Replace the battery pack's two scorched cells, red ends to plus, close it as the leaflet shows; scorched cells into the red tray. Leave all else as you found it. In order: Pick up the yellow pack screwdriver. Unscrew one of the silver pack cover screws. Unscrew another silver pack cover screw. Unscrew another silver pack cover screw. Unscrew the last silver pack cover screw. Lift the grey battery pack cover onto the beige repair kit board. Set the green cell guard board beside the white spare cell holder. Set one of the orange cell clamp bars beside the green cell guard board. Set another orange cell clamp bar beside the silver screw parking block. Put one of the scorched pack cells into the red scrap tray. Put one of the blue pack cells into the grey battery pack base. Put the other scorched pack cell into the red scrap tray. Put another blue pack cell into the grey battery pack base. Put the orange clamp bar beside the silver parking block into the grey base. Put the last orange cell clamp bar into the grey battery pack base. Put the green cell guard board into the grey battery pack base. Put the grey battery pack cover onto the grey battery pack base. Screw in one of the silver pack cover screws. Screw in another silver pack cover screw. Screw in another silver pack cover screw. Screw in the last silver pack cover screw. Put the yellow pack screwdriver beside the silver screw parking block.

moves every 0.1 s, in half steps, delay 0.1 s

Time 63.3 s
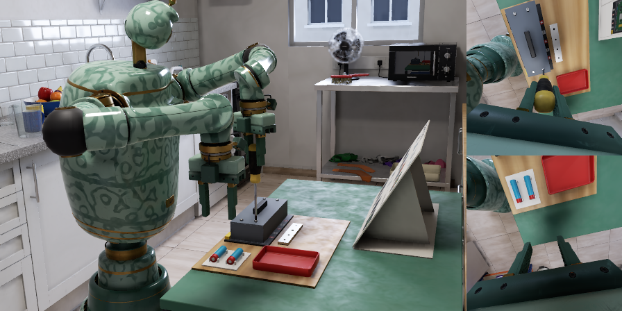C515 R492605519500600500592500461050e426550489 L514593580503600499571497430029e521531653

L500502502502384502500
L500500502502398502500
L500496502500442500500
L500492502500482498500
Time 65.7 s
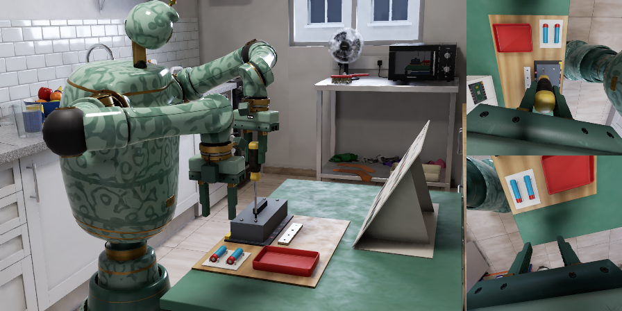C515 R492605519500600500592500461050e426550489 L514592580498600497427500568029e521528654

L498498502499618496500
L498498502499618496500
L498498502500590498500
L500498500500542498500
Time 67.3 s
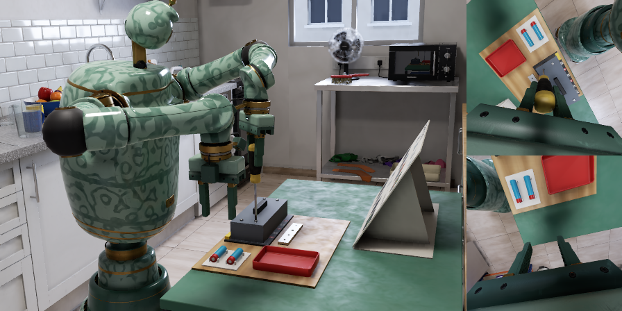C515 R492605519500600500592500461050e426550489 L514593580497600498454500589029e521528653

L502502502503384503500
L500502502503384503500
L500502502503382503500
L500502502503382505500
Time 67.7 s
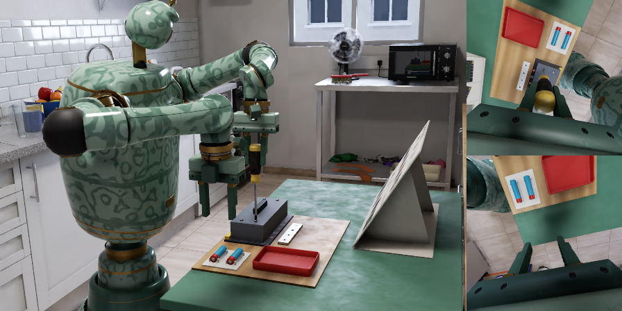C515 R492605519500600500592500461050e426550489 L514593580498600496402499520029e521529654

L500502502503384505500
L500502502503384505500
L498502502503384505500
L498502502503384505500
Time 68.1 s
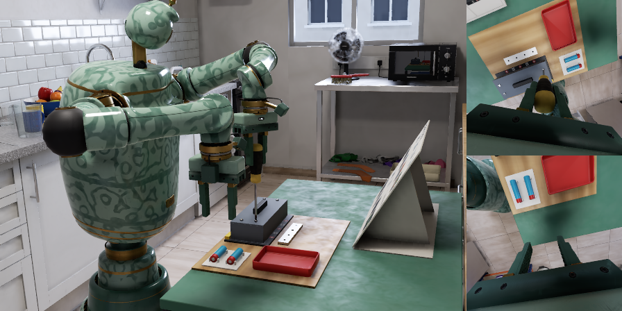C515 R492605519500600500592500461050e426550489 L515593580501600495423497436029e522529655

L498502502503384505500e502510498
L498502502501384504500
L498502502501384504500
L498502502501384504500
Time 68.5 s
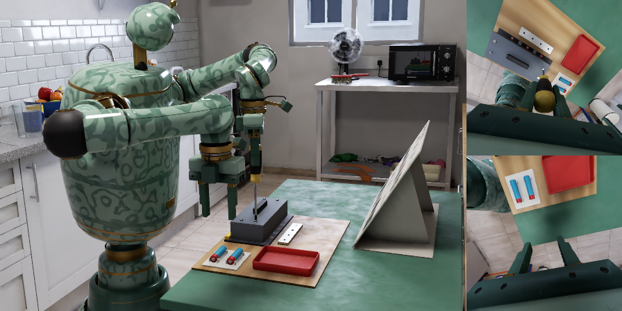C515 R492605519500600500592500461050e426551489 L515593580503600497501497400029e522530654

L498502500501384504500
L500502500501384504500
L500502500501382504500
L500502502501382504500
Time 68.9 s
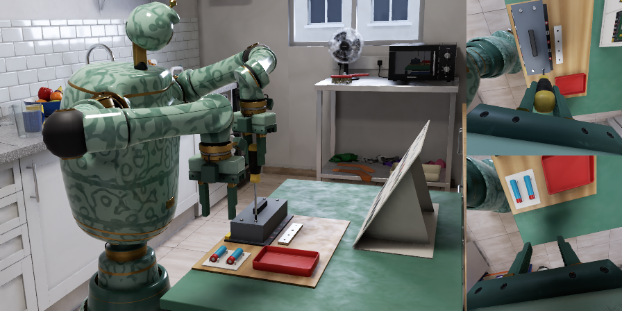C515 R492605519500600500592500461050e426551489 L514593580503600500578497438029e521531653

L500502502502386502500
L500500502502420502500
L502494502500466500500
L502490502500500498500
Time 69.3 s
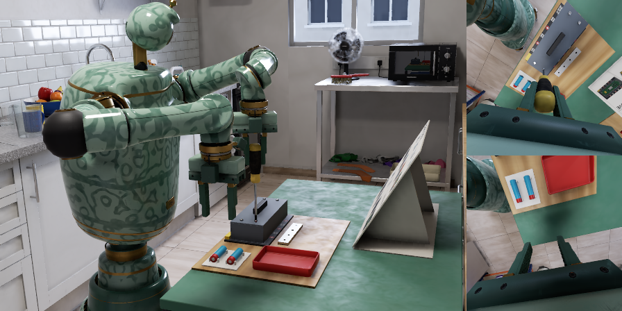C515 R492605519500600500592500461050e426551489 L514593580501600501600499502029e522533652

L500490500501548496500
L498496500499594496500
L500500500499614496500
L502498500498616498500
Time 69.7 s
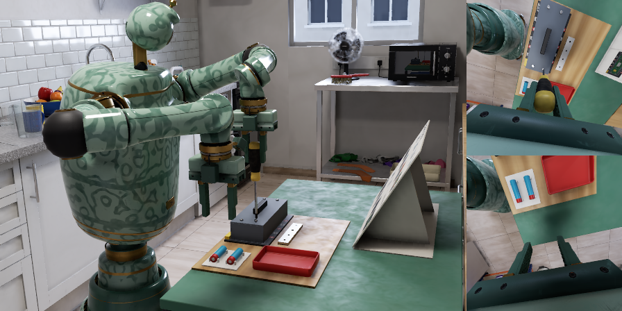C515 R492605519500600500592500461050e426551489 L514592580503600500590497457029e521531653

L500496498498616498500
L498498500497616495500
L498498500497616495500
L500498500499616496500
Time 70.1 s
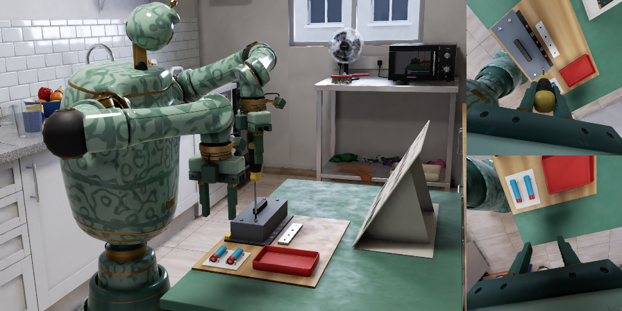C515 R492605519500600500592500461050e426551489 L515592580503600497523497403029e521530654

L500498498499616496500
L498500500499616496500
L498498500499616496500
L498498500498616498500
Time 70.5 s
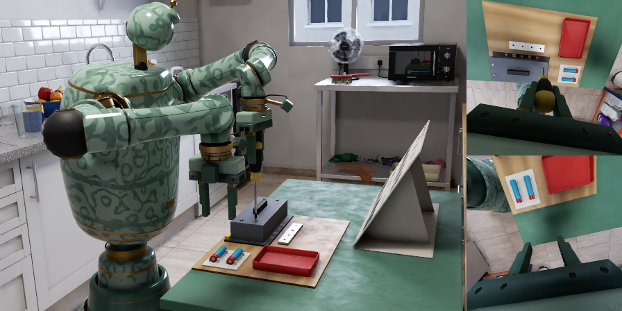C515 R492605519500600500592500461050e426551489 L515592580502600496439498421029e521529654

L498498500498616498500
L498500500497616495500
L498498502497616495500
L498498502499618496500
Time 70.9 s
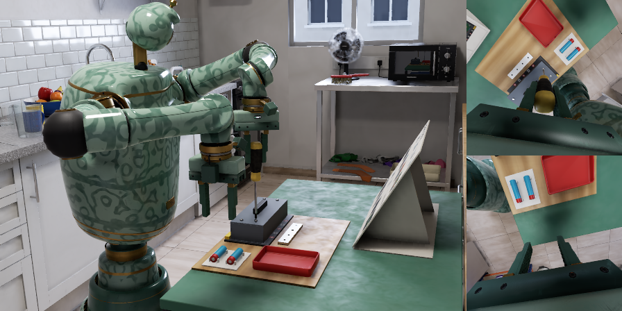C515 R492605519500600500592500461050e426551489 L515592580499600496400499497029e521529655

L498498502499616496500
L498498502499616496500
L498498502499616496500
L498498502499616496500
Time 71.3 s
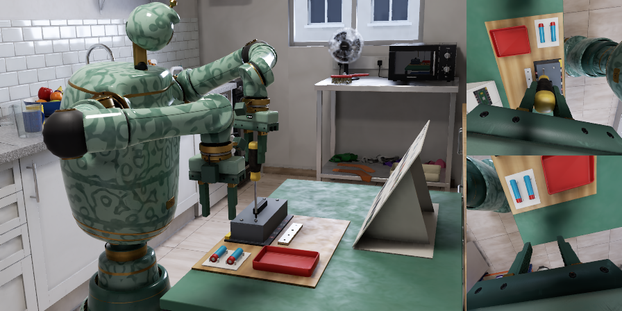C515 R492605519500600500592500461050e426551489 L514592580498600498435500576029e521528654

L500500502499616496500
L500500502500610498500
L498498502500568498500
hold
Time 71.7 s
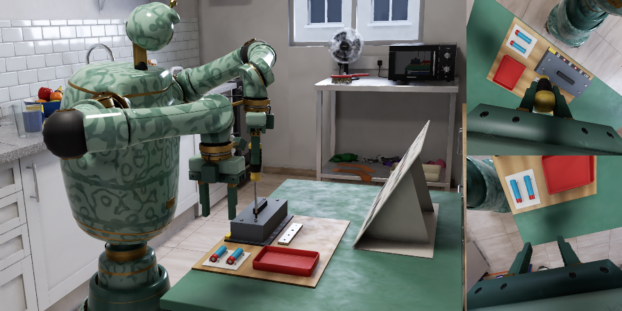C515 R492605519500600500592500461050e426551489 L514592580498600501511500599029e520527652

L500498500500504500500
hold
hold
L498500502
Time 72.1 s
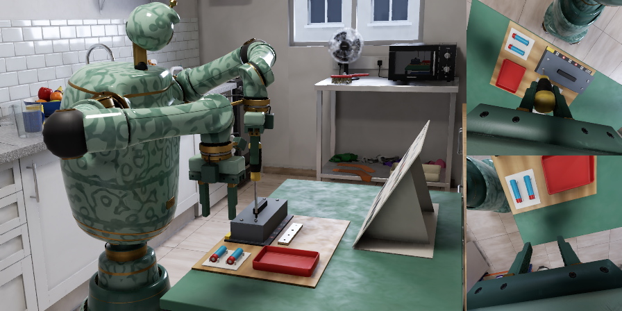C515 R492605519500600500592500461050e426551489 L514592580498600501515499599029e520527652

L498504502
L500508502
L500508500500486500500
L500504500502442500500
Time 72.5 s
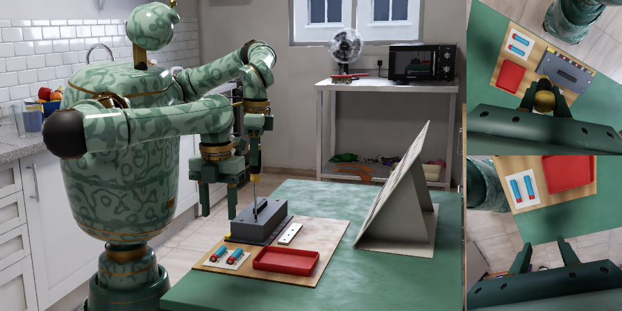C515 R492605519500600500592500461050e426551489 L514593580497600500514500599029e520528652

L500502500502402502500
L502502502502386502500
L502502502503382503500
L502502502503382503500
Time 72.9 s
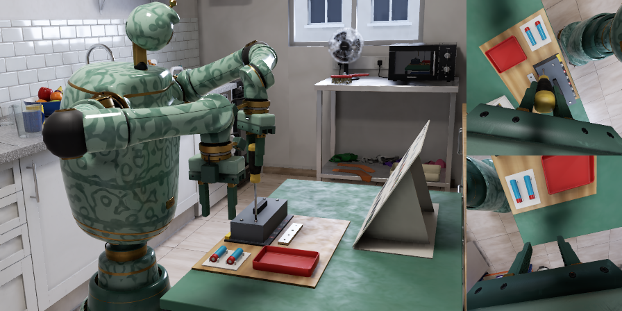C515 R492605519500600500592500461050e426551489 L514593580497600498445500584029e521529653

L502502502503382503500
L502502502503382505500
L500502502503382505500
L500502502503382503500
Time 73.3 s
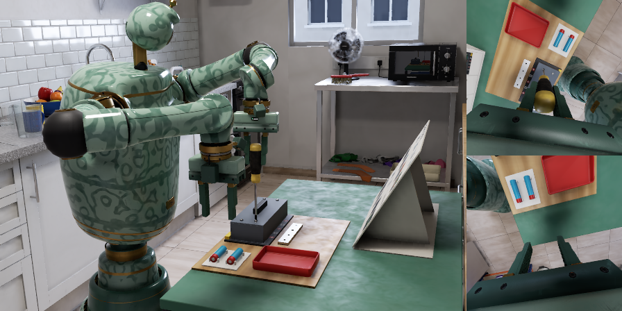C515 R492605519500600500592500461050e426551489 L515593580498600495400499509029e522529655

L498502502503382503500
L500502502503382505500
L500502502503384505500
L500502502503382505500
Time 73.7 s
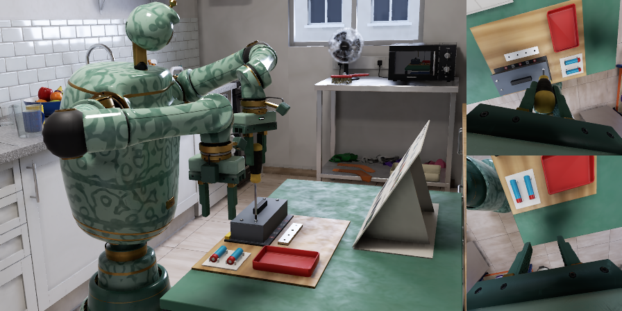C515 R492605519500600500592500461050e426551489 L515593580501600495430497428029e522529655

L498502502503382505500e502510492
L498504502501382504500
L498504502501382504500
L500504502501382504500
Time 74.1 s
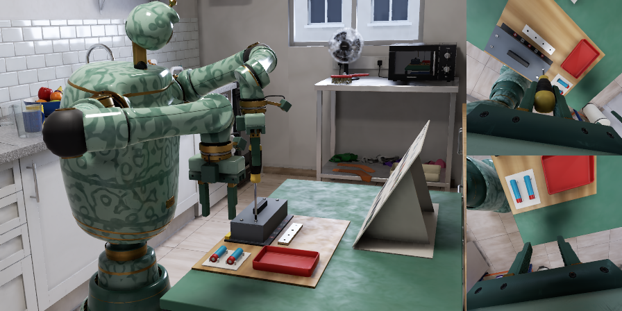C515 R492605519500600500592500461050e426550489 L515593580504600497512496401029e522530654

L500504500503382505500
L500504500501382504500
L498504502502384502500
L500504502502384502500
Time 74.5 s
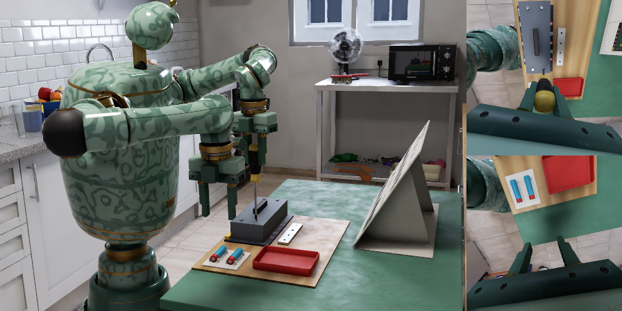C515 R492605519500600500592500461050e426550489 L514593580503600500585497447029e522532653

L502504502502396502500
L502504502502440502500
hold
hold
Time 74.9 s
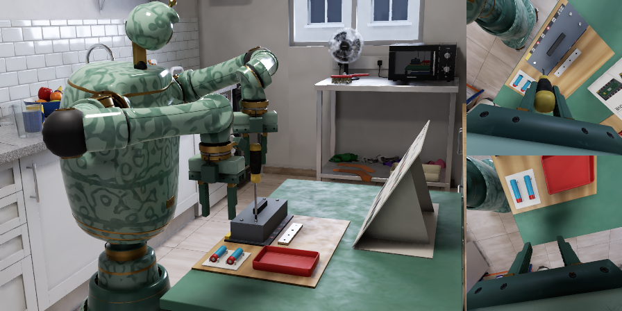C515 R492605519500600500592500461050e426550489 L514593580501600501600499503029e522533652

L500492502500500498500
L500482502500508498500
L498482500503548497500
L495490497503592495500
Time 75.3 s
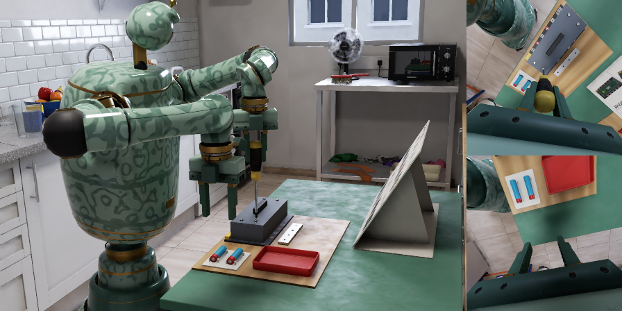C515 R492605519500600500592500461050e426550489 L515591580502600501600498496029e522532653

L495492495501612496500
L496494499500614498500
L497494503498614498500
L495494503498614498500
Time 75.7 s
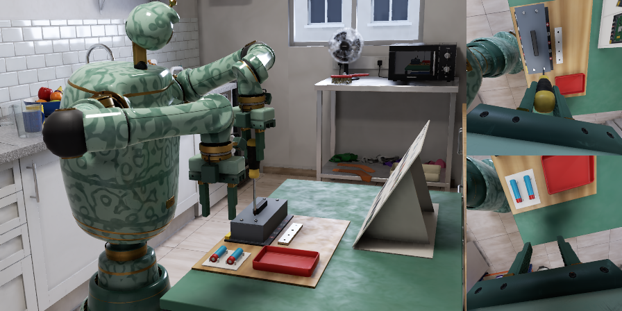C515 R492605519500600500592500461050e426550489 L514590580504600501564498423029e520529652

L491496502500614498500
L489498502500614500500
L491498502498616500500
L491498504498616498500
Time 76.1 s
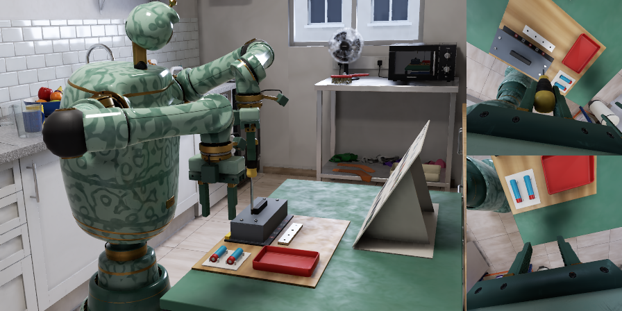C515 R492605519500600500592500461050e426550489 L512589580503600499482499402029e520527653

L489498506498616498500
L487498505498614498500
L487498503498614500500
L487498505500616500500
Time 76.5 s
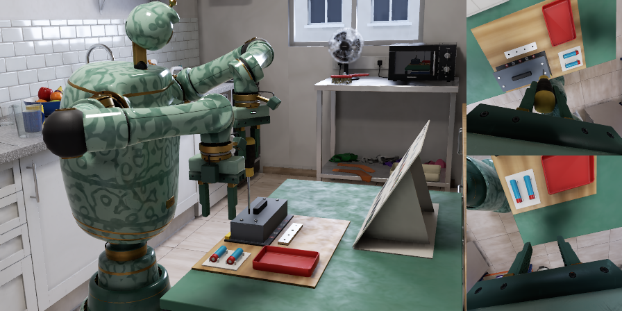C515 R492605519500600500592500461050e426550489 L510589581501600497413499451029e521527655

L487500505500616498500
L487500505498614498500
L489502506498614500500
L491502504500616500500
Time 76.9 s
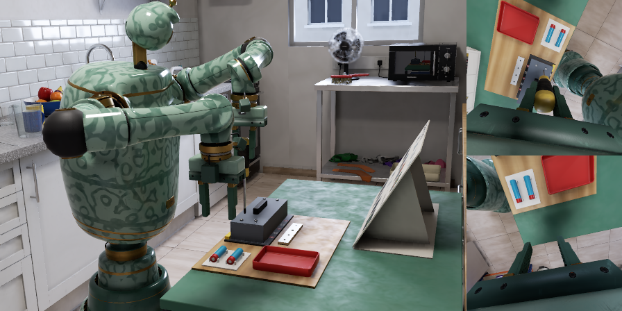C515 R492605519500600500592500461050e426550489 L507589582498600498407499536029e520526655

L491504504500616498500
L493504503498614498500
L495504503498614498500
L497504505500616498500
